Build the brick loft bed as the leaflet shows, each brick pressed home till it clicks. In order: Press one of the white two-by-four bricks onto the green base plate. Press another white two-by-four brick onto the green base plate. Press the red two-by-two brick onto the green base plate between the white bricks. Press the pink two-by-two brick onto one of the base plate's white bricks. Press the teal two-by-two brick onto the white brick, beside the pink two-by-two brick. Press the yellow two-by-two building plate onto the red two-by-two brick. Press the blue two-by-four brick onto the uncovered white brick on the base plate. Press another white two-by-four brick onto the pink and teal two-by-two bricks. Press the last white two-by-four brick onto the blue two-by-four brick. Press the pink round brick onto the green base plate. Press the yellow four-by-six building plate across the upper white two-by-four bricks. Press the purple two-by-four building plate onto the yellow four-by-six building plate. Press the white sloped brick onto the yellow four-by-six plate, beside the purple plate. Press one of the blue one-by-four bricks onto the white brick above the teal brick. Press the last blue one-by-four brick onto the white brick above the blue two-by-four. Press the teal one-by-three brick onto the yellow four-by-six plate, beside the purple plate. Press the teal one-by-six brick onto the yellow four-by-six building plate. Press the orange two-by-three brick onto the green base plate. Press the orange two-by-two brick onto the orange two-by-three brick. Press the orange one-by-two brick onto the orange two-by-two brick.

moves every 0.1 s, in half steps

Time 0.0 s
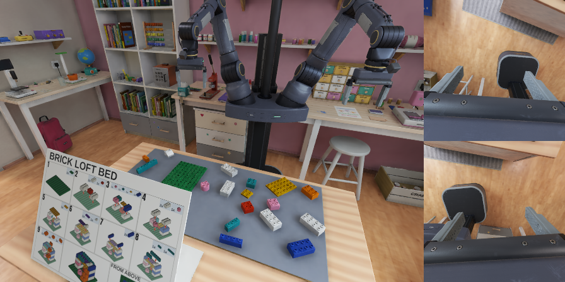C530 R474572491500600500401500515110e502486559 L641574437500600500401500515110e652489510

R500498503 L500498503
B504500498
B513499493
B525498487
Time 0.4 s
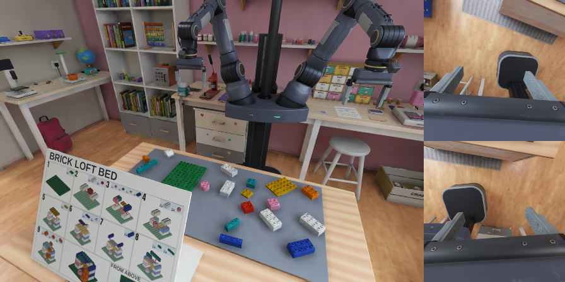C530 R473571491500600500401500516110e502486558 L640573436500600500401500516110e651489508

L498502496 B537497481
B548496476
B557494471
B562494468
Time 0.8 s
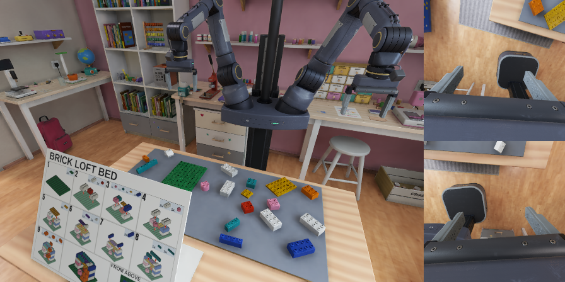C530 R462571477500600500403500524110e497486544 L624574408500600500403500524110e643489484

B563494467
B565494466
R500500500 B561494468
B557494470
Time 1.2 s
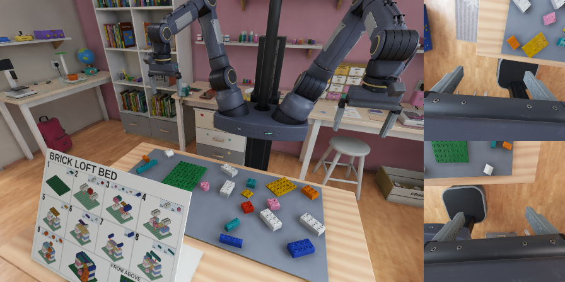C530 R448572462500600500406500533110e489486526 L602574378500600500406500533110e628489452

B547495475
B539496480
B528498485
B515499492
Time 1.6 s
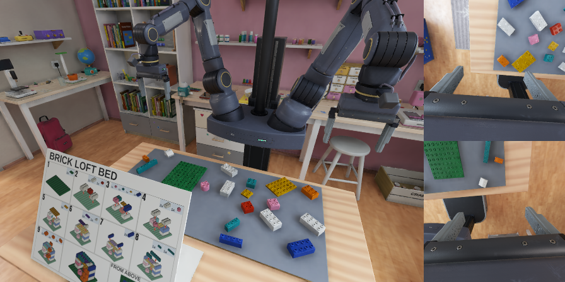C530 R439572455500600500408500539110e483486515 L588574363500600500408500539110e617489433

hold
hold
hold
hold
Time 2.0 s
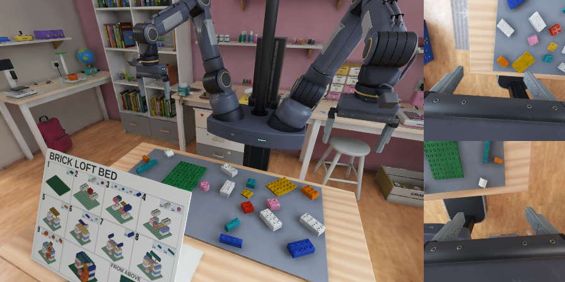C530 R439572455500600500408500539110e483486514 L588574363500600500408500539110e616489431

hold
hold
hold
R501496487501512499500
R500492470501524499500
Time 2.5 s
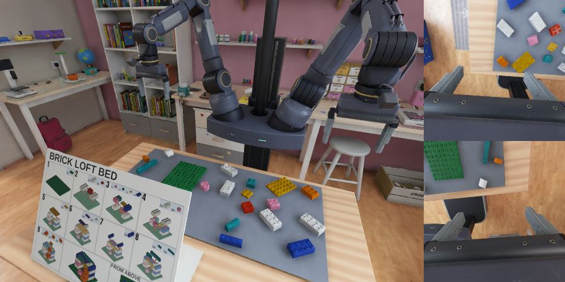C530 R439571454501600501409500542110e482486514 L588574363500600500408500539110e616489431

R501488446503540494500
R502484433504554493500
R502484422504562493500
R502482419503564491500
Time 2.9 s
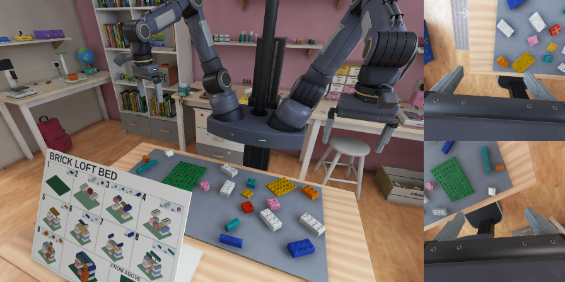C530 R439568441506600502430502571110e474488504 L588574363500600500408500539110e616489431

R503482421501562490500
R503482421500562492500
R502482419498564490500
R502482419498564490500
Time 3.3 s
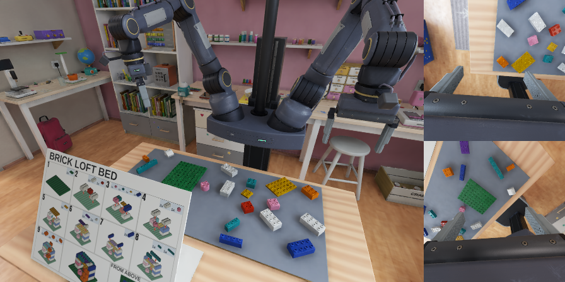C530 R439565423513599498470505595110e467491492 L588574363500600500408500539110e616489431

R502482419497562492500
R501482416494564492500
R500482421494564492500
R500480418494564492500
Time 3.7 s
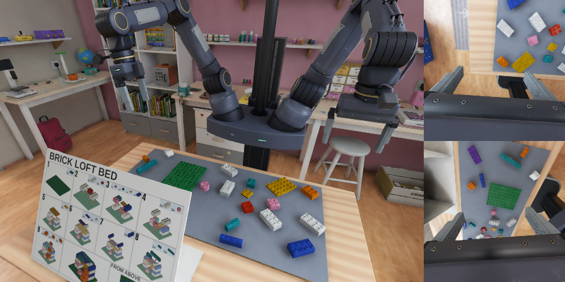C530 R438561405517598489517508598110e464494481 L588574363500600500408500539110e616489431

R499482417493564493500
R499484417491564495500
R499488419491562495500
R497490418490564496500
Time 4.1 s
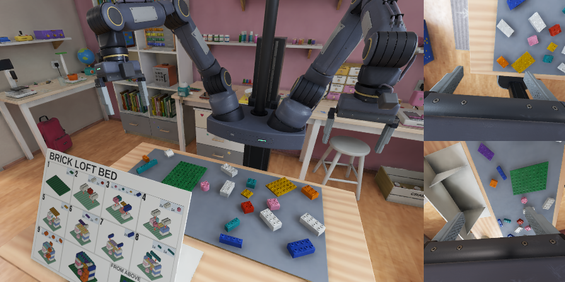C530 R438558387513596477560511579110e464497471 L588574363500600500408500539110e616489431

R496494417490564496500
R494494418489564498500
R493498420490564499500
R494498418489566500500
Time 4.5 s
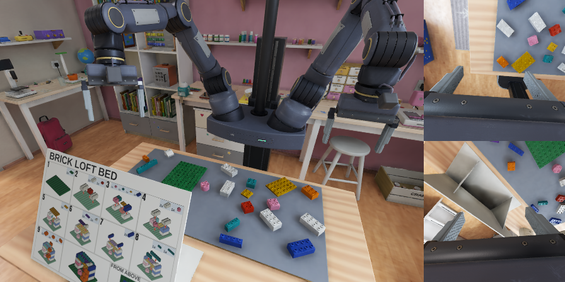C530 R436557372504594467587513548110e467500461 L588574363500600500408500539110e616489431

R493500420490564502500
R493500422490564502500
R493500422489564503500
R492498427490560505500
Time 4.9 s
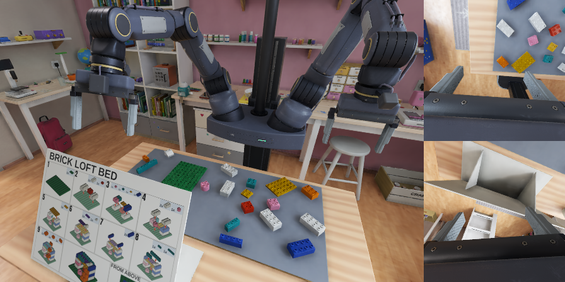C530 R434558352483592463599516496110e474507446 L588574363500600500408500539110e616489431

R494498448493546504500
R495502468496530502500e527540451
R498498482496518502500e534530461
R502498489499510501500e526520475
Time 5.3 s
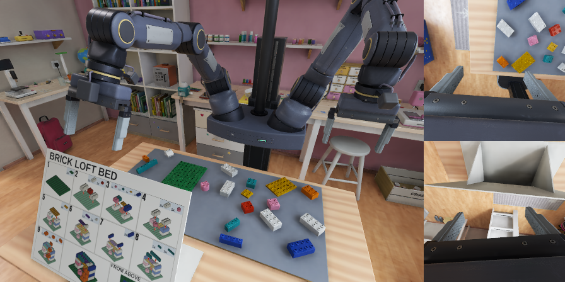C530 R433558343473590466594517470110e480516434 L588574363500600500408500539110e616489431

Re510508490
R500498503
hold
hold
hold
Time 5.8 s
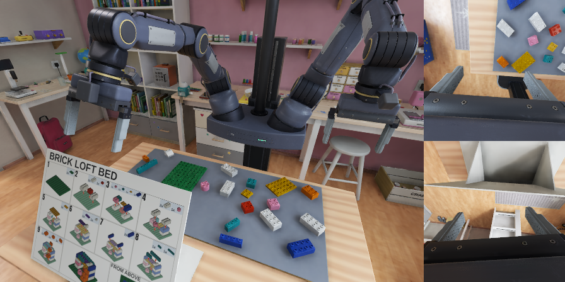C530 R433558342472590466593517469110e482516433 L589574363500600500408500539110e616488431

R502498504
R500496506
R502496504
hold
hold
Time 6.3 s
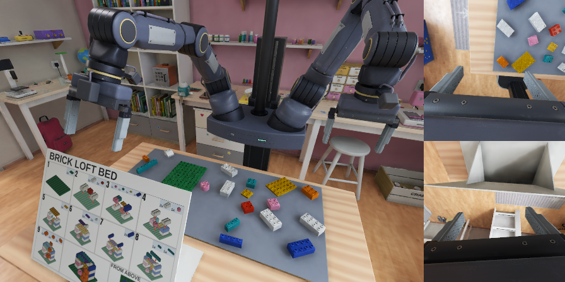C530 R433557343472590466593517469110e482516433 L588574363500600500408500539110e616488431

R508500515501488499460 L496516499500506500467
R515500531504474498460 L490536493500512500500
R527498550508456497460 L481564485499522501500
R539500564511444494500 L474590478499530501500
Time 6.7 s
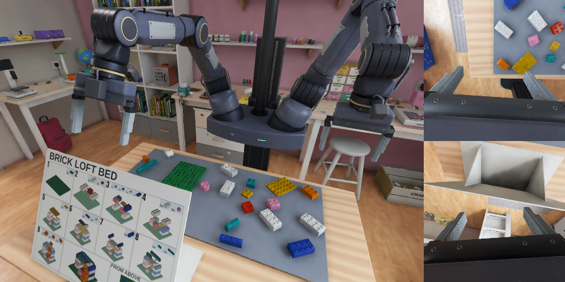C530 R436558348479591465598517487096e482508440 L586581361500600500412500547106e614490426

R541500574514438494460 L469606474500534500500
R539500575515436495463 L468610473500538500500
R536500575516436498500 L469608474497538500500
R538500577517436499500 L469610474497536500500
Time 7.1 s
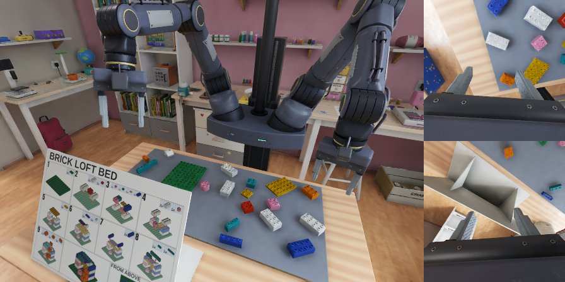C530 R444558364497595469593513533063e478499453 L579604355500600500427500568077e608498410

R538500579517436502500 L469608474499536501500
R535500577517436502500 L471600476499534501500
R538504574516436504500 L480576484499524501500
R542514567514438505500 L490550493500512500500
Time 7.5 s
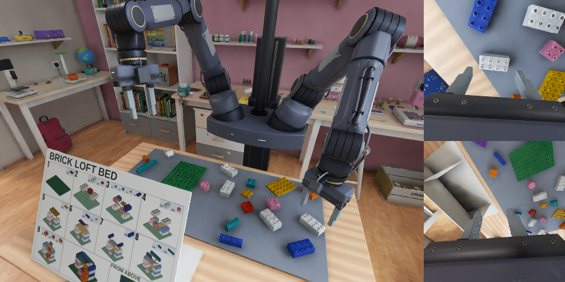C530 R452559379507598482567509574045e476494463 L573625350500600501445499583077e602510396

R548528554510438507500 L497522497
R557546542509436505500
R567566525506436505500
R574580509506438505500
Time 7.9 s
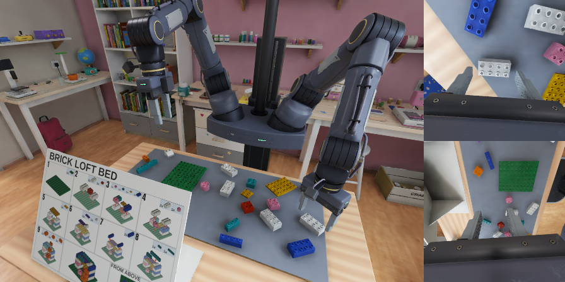C530 R464568388509599492527506596045e477492467 L573628349500600501446499584077e601512394

R578590504503436506500
R579592503503438506500
R577588503502438504500
R577590503502438504500
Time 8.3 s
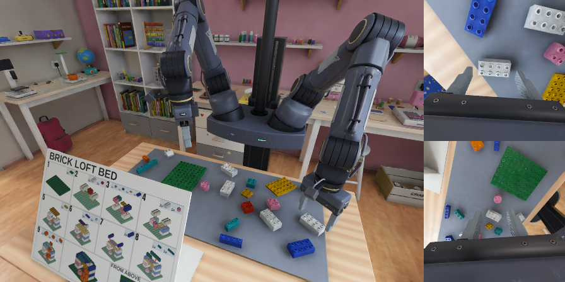C530 R478586388507600498486503599045e479495460 L573628349500600500446500584077e601512394

R577592503500438506500
R578590502500438506500
R576588500499438504500
R578590502499436504500
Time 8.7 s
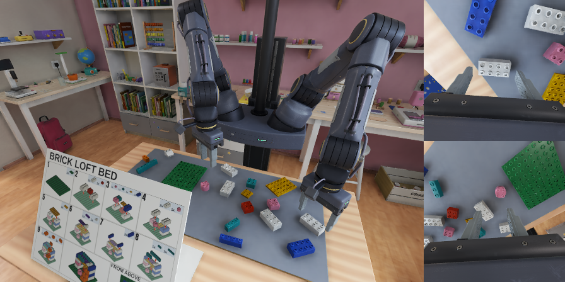C530 R497608388503600501438501578045e483501448 L573628349500600500446500584077e601512394

R575588502496440504500
R569584502496444504500e526544445
R548568501497460503500
R527546501499478501500
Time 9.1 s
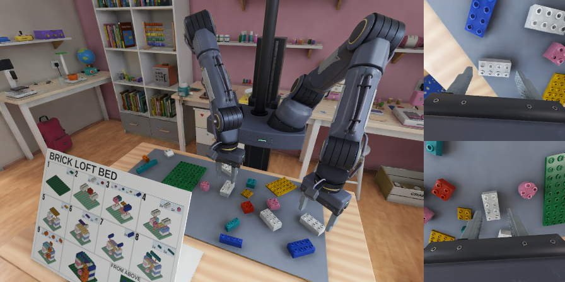C530 R510624388500600500413500550045e489509437 L573628349500600500446500584077e601512394

R510520501
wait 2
R500498503500500500500
hold
L502498504
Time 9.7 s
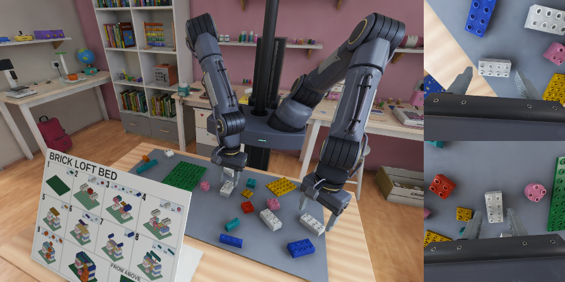C530 R512628388500600500411500545045e490511435 L573628349500600501446499584077e601512394

hold
hold
hold
R499514501
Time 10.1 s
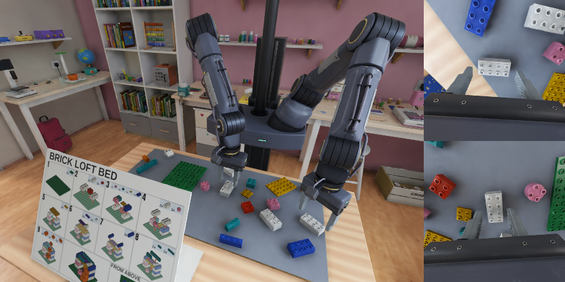C530 R512628388500600500411500545045e490511435 L573628350500600501446499584077e601512394

R497528500
R499532499
R499530499
R500518500
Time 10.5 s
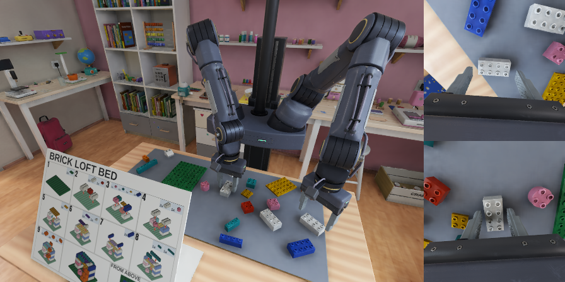C530 R511635388500600500411500545045e491514432 L573628350500600501446499584077e601512394

hold
hold
R500498503500500500460
R500500503500500500460
R500500503500500500460
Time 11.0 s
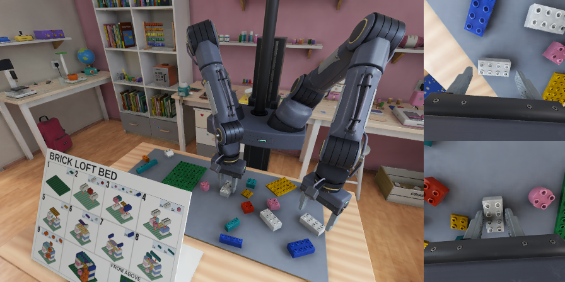C530 R511635388500600500411500545038e491515432 L573628350500600501446499584077e601512394

R501498501500500500462
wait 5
R499500501
R500500500
R500500500
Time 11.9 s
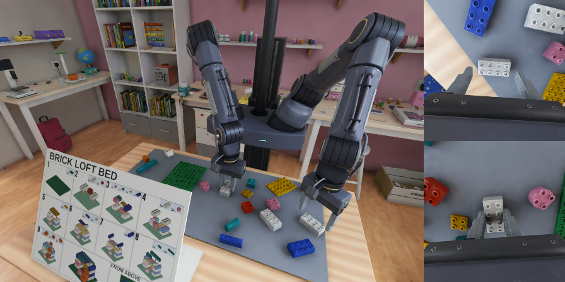C530 R511635388500600500411500545031e491515432 L573628350500600501446499584077e601512394

hold
hold
R500480503
R497460503500502500500
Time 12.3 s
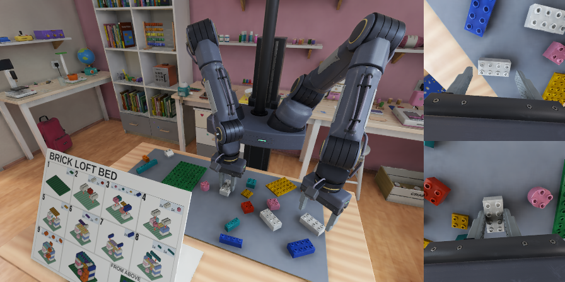C530 R511633388500600500411500545031e491514432 L573628350500600501446499584077e601512394

R487452505500512500500
R472456507500526500500
R454472511500542500500
R440490515500552500500
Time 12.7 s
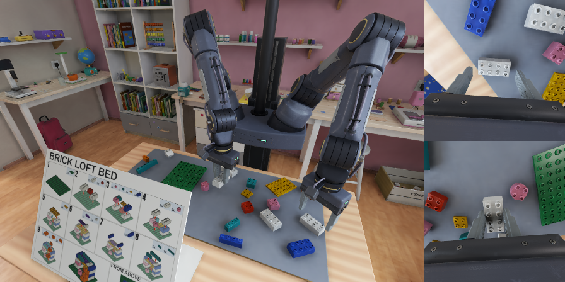C530 R505626389500600500420500560031e488508438 L573628350500600501446499584077e601512394

R431498515500560500500
R430500517500560500500
R430500517500560500500
R430498517500562500500
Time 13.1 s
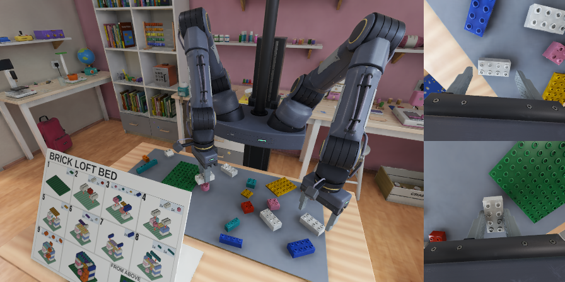C530 R489626392500600500459500591031e484506441 L573628350500600501446499584077e601512394

R430498517500562500500
R430500517499562501500
R431500515499560501500
R431498515500560500500
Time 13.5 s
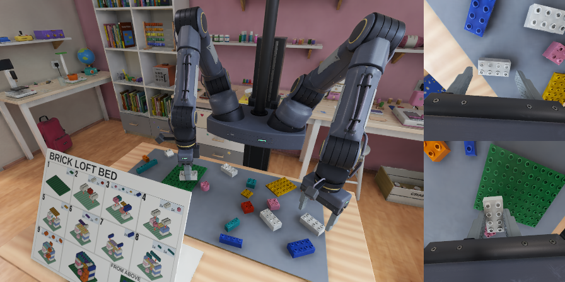C530 R474626396500600499504501600031e481505444 L573628350500600501446499584077e601512394

R431500515500560500500
R437504515501556501500
R457516511500540500500
R475530507500522500500e481520488
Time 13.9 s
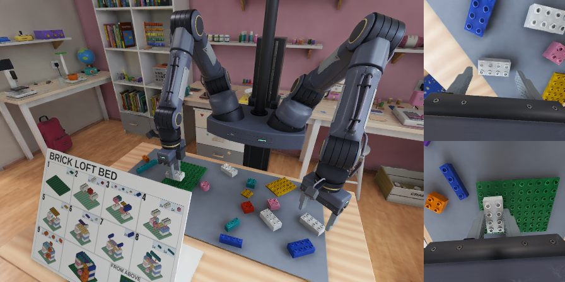C530 R462628398500600500538500592031e478507444 L573628350500600501446499584077e601511394

R492528503499508501500
R499516501
hold
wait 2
R500502503
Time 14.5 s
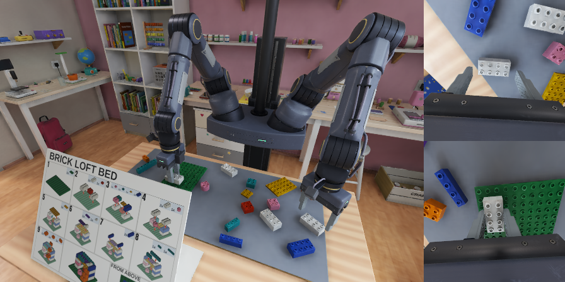C530 R461631398500600499540501592031e476509442 L573628350500600501446499584077e601512394

R499506501
R500508503
R501508501
R501506501
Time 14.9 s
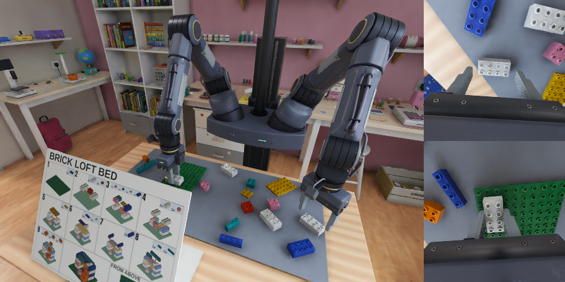C530 R461633398500600499540501592031e476510441 L573628350500600501446499584077e601512394

hold
hold
R502510504501500499500
R502518507
R502526507503500500500
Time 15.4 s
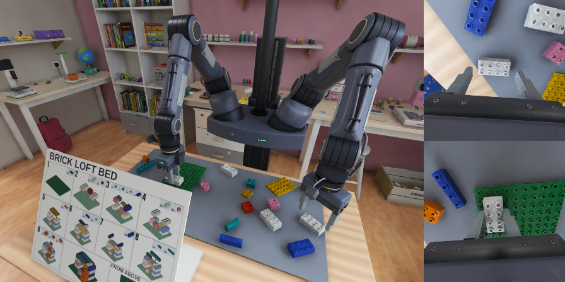C530 R461633398500600499540501592031e475510441 L573628350500600500446499584077e601512394

R502532510
R502532510504500498500
hold
hold
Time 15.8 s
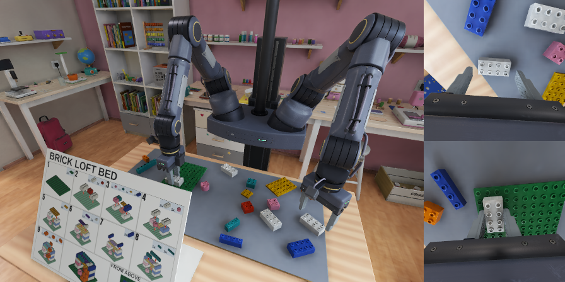C530 R461634398500600500540500592031e476511440 L573628350500600500446499584077e601512394

R502514507501500499500 L499512501
R500502503499500499500 L497526500
R501500501 L500532500499500499500
L500526500
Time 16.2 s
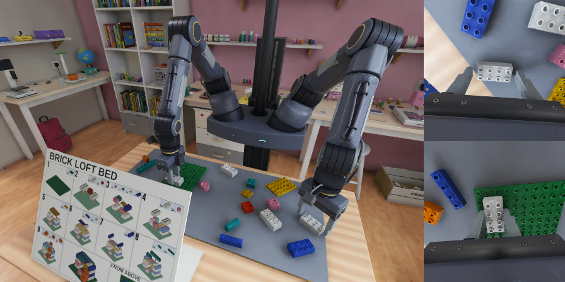C530 R461634398500600500540500592031e476511441 L573634350500600500446500584077e600514392

L500516503
hold
L501500501
R501500501500500500512 L500500500499500501460
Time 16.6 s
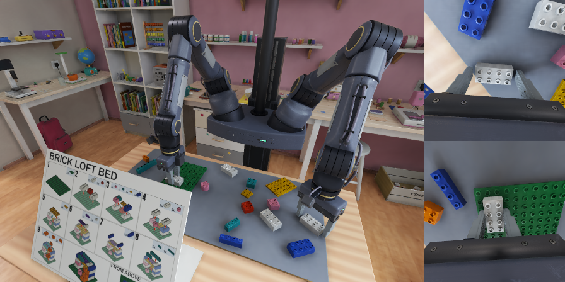C530 R461634398500600500540500592031e476511441 L573635350500600500446500584077e599515391

L500500500499500501460
L501498501500500500460
L501498501500500500460
L501500501500500500490
L501500501500500500490
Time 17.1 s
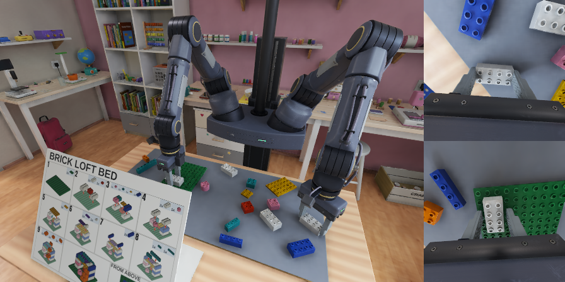C530 R461634398500600500540500592043e476511440 L573635349500600500446500584063e599515391

L501500501500500500490
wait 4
R501478499500498500500
R500460500500494500503
R493456516500476500500
